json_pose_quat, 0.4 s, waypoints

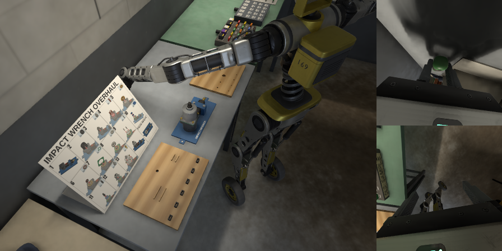R 330 -431 190, 0 0 -100, -50 -87 0, 110. L 341 741 23, -30 67 -68, -84 -52 -14, 31. Base. Camera -487 814 911, 53 -31 -79, -51 -86 0
{"right": {"position": [0.330, -0.431, 0.190], "rotation": [0.001, -0.966, 0.259, -0.001], "gripper": 0.110}, "left": {"position": [0.341, 0.741, 0.023], "rotation": [0.248, -0.813, 0.422, 0.315], "gripper": 0.031}, "base": [0.000, 0.000, 0.000]}

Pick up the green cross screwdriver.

{"left": {"position": [0.342, 0.741, 0.034], "rotation": [0.248, -0.813, 0.422, 0.316], "gripper": 0.000}}
